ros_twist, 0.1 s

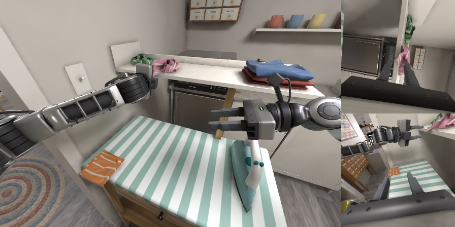R 420 -85 1163, 23 92 -30, 97 -25 -2, 48. L 634 140 1205, 99 0 -16, 16 -14 98, 33. Base. Head 6 34. Camera 128 9 1375, 82 8 -56, 10 -100 0

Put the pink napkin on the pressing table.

right_twist: {linear: {x: 0.000, y: 0.000, z: 0.000}, angular: {x: 0.00, y: 0.00, z: 0.00}}
right_gripper: {position: 0.048}
left_twist: {linear: {x: 0.012, y: -0.005, z: -0.005}, angular: {x: -0.46, y: -0.19, z: 0.26}}
left_gripper: {position: 0.033}
cmd_vel: {linear: {x: 0.000, y: 0.000}, angular: {z: 0.00}}
head: {pan: 0.00, tilt: 0.00}
